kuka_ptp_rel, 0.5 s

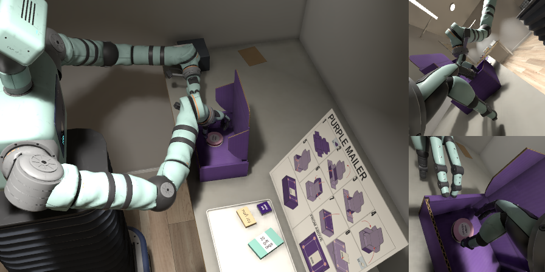R joints 61 9 -53 77 51 -85 68, 525 98 902, 0 0 -100, 90 43 0, 59, tips 13 3 105, 18 75 105, 3 74 105. L joints 33 44 -22 72 148 -90 -60, 482 209 901, 3 -56 -83, -3 83 -56, 81, tips 13 10 103, 18 -91 104, 4 -91 105. Torso joints 283. Base. Camera 305 -824 1956, 13 65 -75, 98 -20 0

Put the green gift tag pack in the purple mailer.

R: PTP_REL {A1 -5.58, A2 12.26, A3 4.25, A4 25.56, A5 10.50, A6 -17.30, A7 9.41}
R: GRIP(73.8)
R: SET_thumb({thumb_x 0.0, thumb_y -4.4, thumb_z 0.0})
R: SET_index({index_x 0.0, index_y 5.0, index_z 0.0})
R: SET_middle({middle_x 0.0, middle_y 5.5, middle_z 0.0})
L: PTP_REL {A1 0.04, A2 -0.04, A3 -0.03, A4 -0.08, A5 -0.02, A6 -0.01, A7 -0.01}
L: GRIP(72.9)
L: SET_middle({middle_x 0.2, middle_y 1.2, middle_z 0.0})
